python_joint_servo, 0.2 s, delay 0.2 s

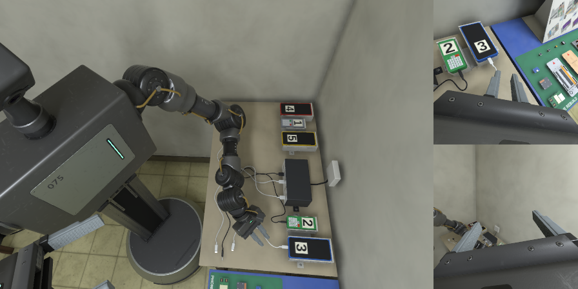R joints 100 51 -48 142 -42 -7 -71, 389 -67 746, 36 93 -7, 86 -30 41, 110. L joints 20 37 -60 109 10 -61 53, 532 210 126, 72 -6 -69, -10 -100 -1, 23. Torso joints 913. Base. Camera 569 10 1104, -37 36 -86, 78 62 -7
right.servo_j([1.742, 0.889, -0.833, 2.480, -0.740, -0.119, -1.242])
right.gripper.move(0.110)
left.servo_j([0.351, 0.650, -1.039, 1.898, 0.167, -1.064, 0.924])
left.gripper.move(0.023)
torso.move(0.913)
base.move(0.000, 0.000, 0.000)

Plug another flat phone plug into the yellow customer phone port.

right.servo_j([1.742, 0.890, -0.833, 2.479, -0.740, -0.118, -1.243])
left.servo_j([0.359, 0.784, -1.055, 1.958, -0.183, -0.769, 0.971])
base.move(0.000, 0.000, 0.001)
